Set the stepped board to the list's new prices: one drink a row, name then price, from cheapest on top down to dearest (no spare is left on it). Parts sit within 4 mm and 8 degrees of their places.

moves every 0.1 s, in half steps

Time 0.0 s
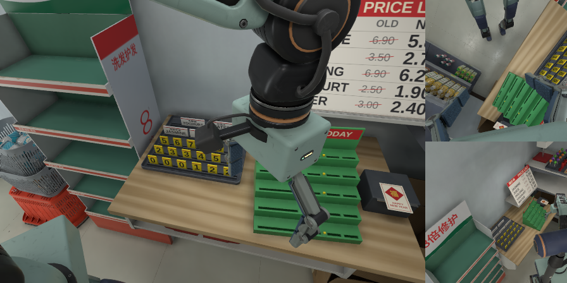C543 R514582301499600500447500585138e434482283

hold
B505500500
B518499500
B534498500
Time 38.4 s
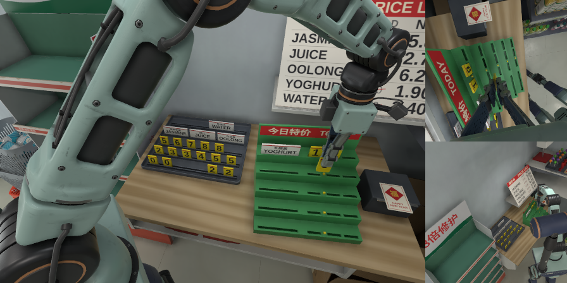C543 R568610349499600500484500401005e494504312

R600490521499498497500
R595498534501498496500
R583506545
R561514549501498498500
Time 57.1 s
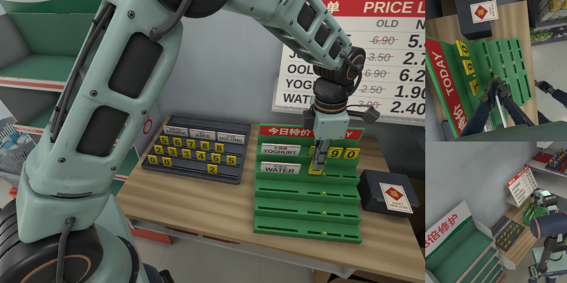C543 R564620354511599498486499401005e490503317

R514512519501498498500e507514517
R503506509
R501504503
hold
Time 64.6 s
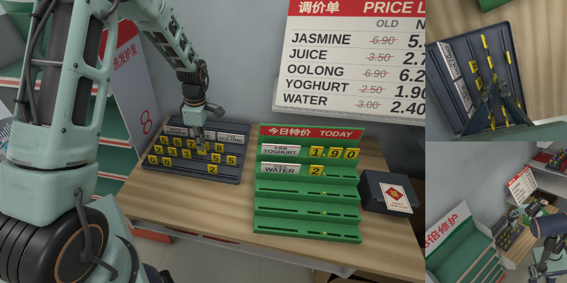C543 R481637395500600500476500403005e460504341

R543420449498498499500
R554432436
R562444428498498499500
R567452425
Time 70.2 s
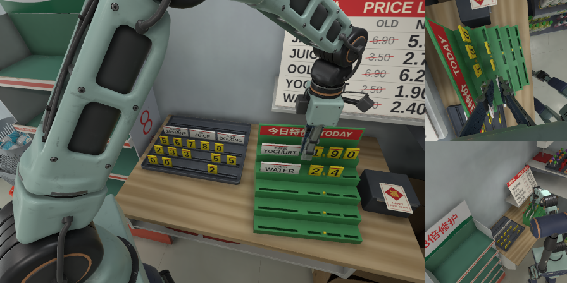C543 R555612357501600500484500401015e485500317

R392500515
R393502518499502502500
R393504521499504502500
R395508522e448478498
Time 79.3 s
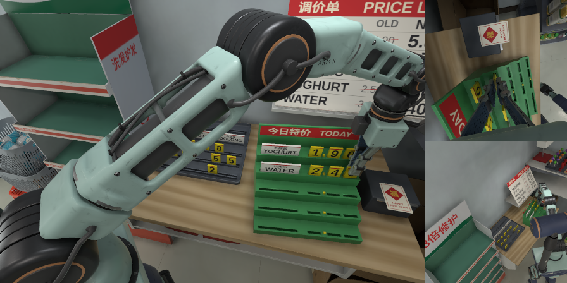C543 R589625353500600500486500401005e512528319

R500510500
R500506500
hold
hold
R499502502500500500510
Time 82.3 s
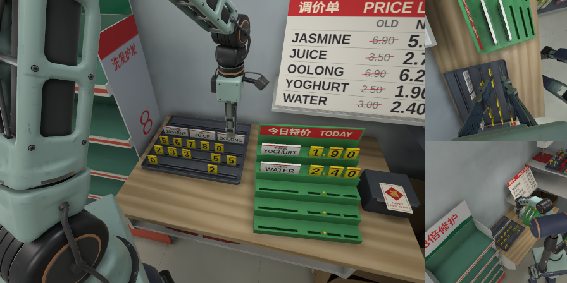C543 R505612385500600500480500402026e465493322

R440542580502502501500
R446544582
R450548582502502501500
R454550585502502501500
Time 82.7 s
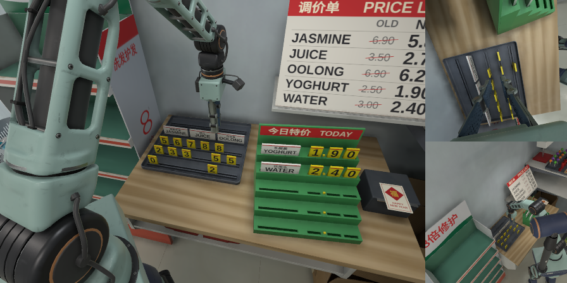C543 R493622403500600499478499402026e464500335

R454550585502502501500e488554567
R455552583
R458552578503502499500
R462552573
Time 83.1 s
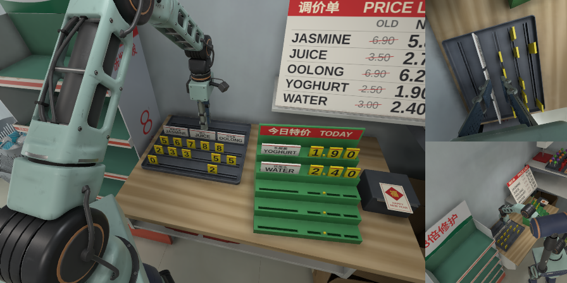C543 R484633421500600499477499403026e461513349

R469550559503502499500
R479546541
R490532525
R498518510502500501500
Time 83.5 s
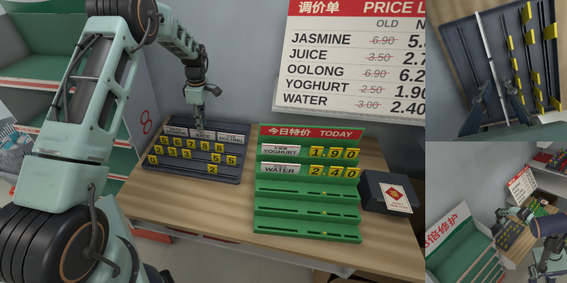C543 R479642429500600500476500403026e460524357

R499508504
R500504500
R500502500
R501502498
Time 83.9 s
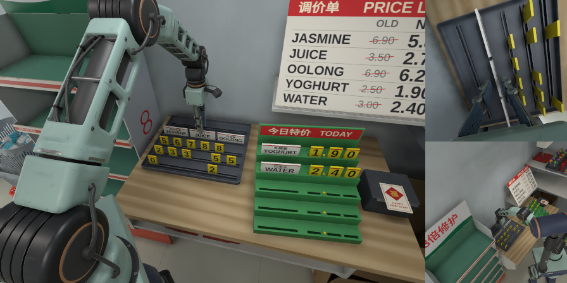C543 R479643429500600500476500403026e460525358

hold
hold
hold
R500508500
R500518500
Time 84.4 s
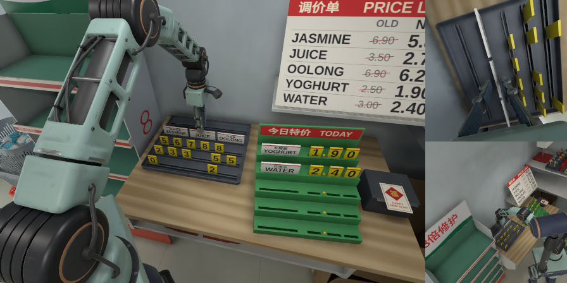C543 R479644429500600500476500403026e460525358

R501528498
R503532499
R501528498
R500516500500500500474
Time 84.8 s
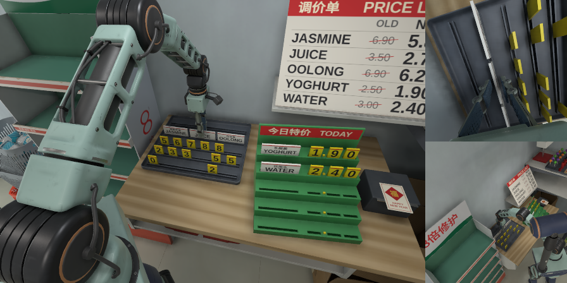C543 R480650429500600500476500403026e461528360

R500508500
hold
R500502500
hold
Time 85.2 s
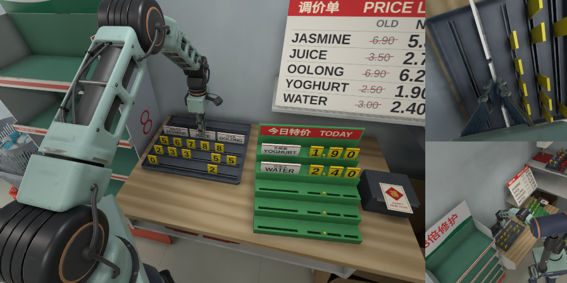C543 R480651429500600500476500403005e461529360

hold
R500488500
R500472500
R501446496
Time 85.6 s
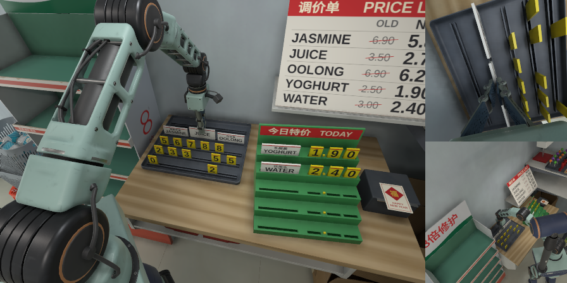C543 R480648429500600500476500403005e461527359

R503424492e487454476
R509406484e488446468
R512404472
R524410455498498499500
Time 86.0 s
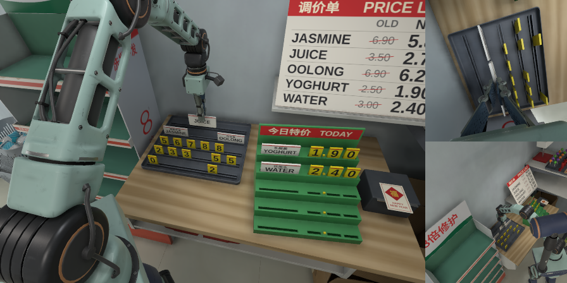C543 R482627424500600501476501403005e459515352

R529422440
R534440426
R540456414497498501500
R544472409497496501500
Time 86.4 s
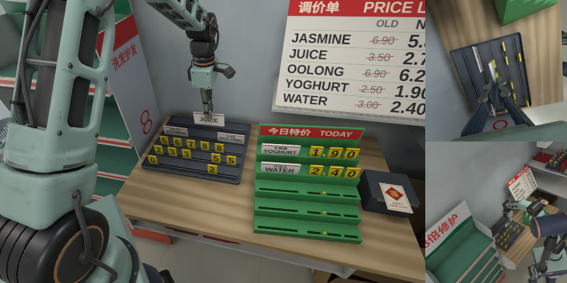C543 R490615407500600501478501403005e461502338

R547478408498496499500
R548482407498496499500
R549482405
R551486406497496501500
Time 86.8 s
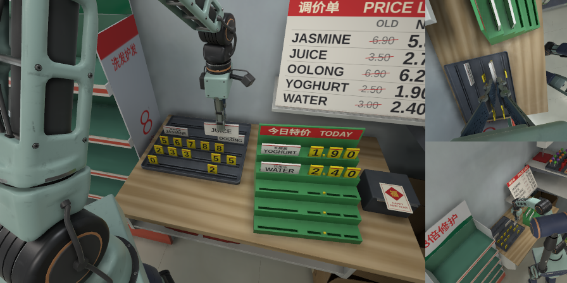C543 R500611386500600501480501402005e463493324

R554488408e501478452
R557492411e501482460
R560496413498498499500
R567502417498496499500
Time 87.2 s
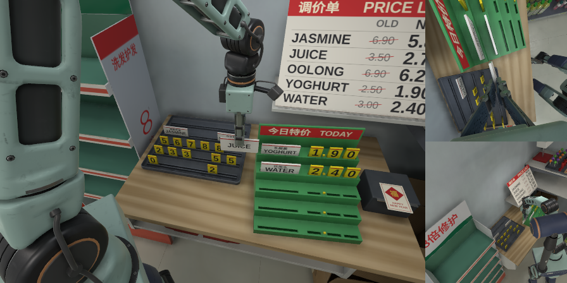C543 R513609367500600500482500402005e464489314

R574508422500496500500
R578518430500496500500
R579528438
R576544450498498499500
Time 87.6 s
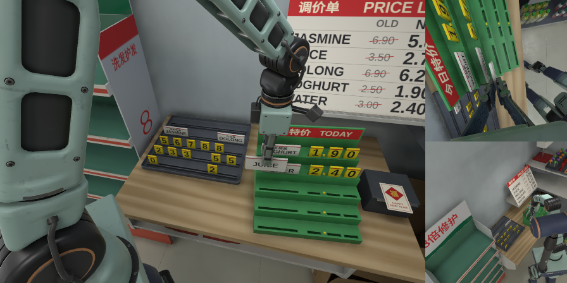C543 R530614352499600501485500401005e472490311

R565558462498498499500
R545560478
R526554491
R510538500
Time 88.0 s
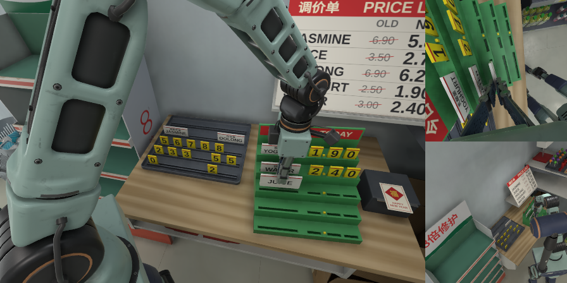C543 R539626348499600500486500401005e482496314

R503520502
R501508503
R499504502
R499504502
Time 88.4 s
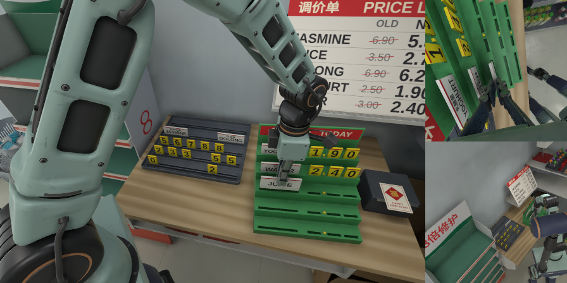C543 R539628348500600500486500401005e484498315

hold
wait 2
R500502500
R500508500
R500512500e502506508
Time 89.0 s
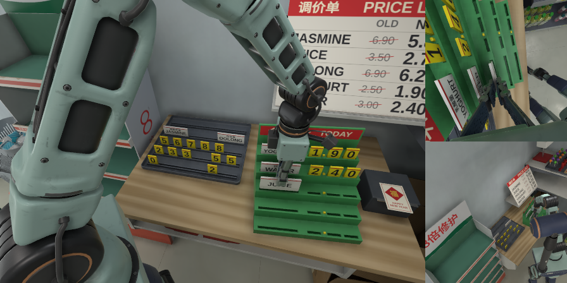C543 R539630348500600500486500401005e484498316

R500512500e502506508
R500510500e503504507
R500510500
R500512500
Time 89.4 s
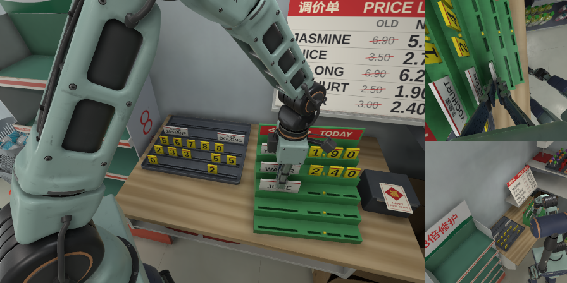C543 R539632348500600500486500401005e485499317

R499512502
R499510502
R500506500
hold
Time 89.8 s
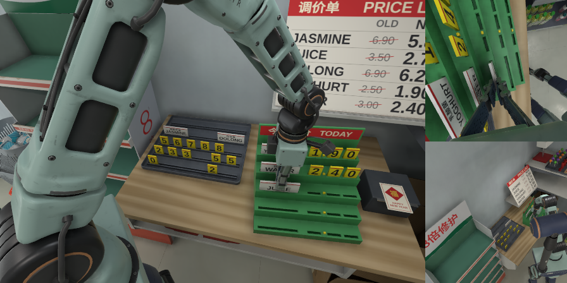C543 R539634348500600500486500401005e486500318

hold
R500500500
hold
hold
hold
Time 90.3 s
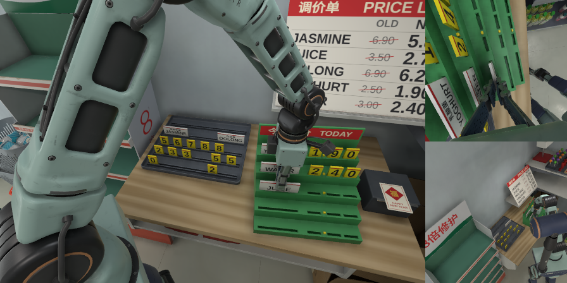C543 R539634348500600500486500401005e486500318

R500500500500500500510
R500502500500500500509
hold
hold
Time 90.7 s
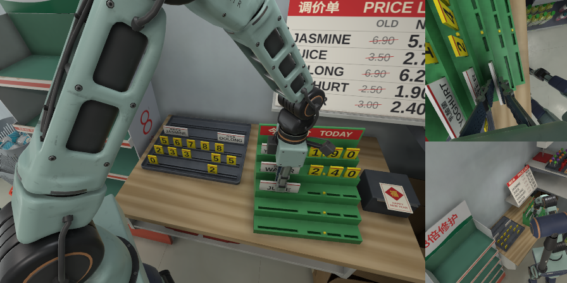C543 R539634348500600500486500401015e486500318

hold
hold
R497488501
R494474501
R482456502
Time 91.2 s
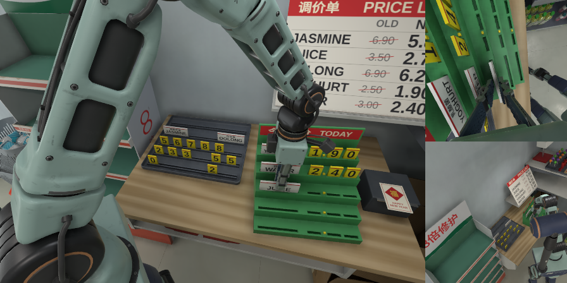C543 R538631348500600500486500401015e484499317

R463444504
R435452509500502500500
R410470513500504500500
R401492519500506500500
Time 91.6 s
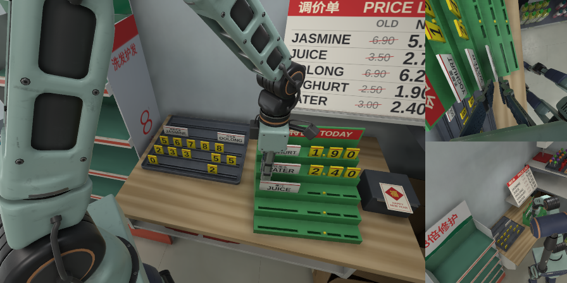C543 R525622350501600500484501401015e473491312

R400508528499506502511
R407520540499504502500
R415528553499504502500
R426536565501506503500
